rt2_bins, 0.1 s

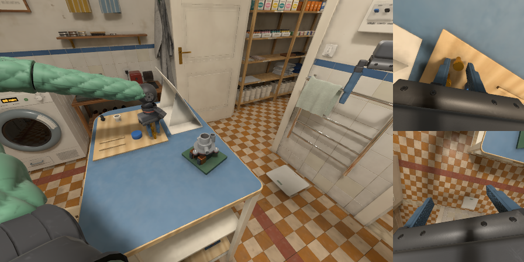R 598 -187 1215, 0 0 -100, 24 97 0, 110. L 618 514 900, 0 0 -100, -93 37 0, 34. Base. Head 26 36. Camera 139 41 1371, 73 35 -59, 44 -90 0

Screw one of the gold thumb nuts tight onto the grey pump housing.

0 128 128 128 128 128 128 0 128 128 128 128 128 128 227 128 128 128 128 128
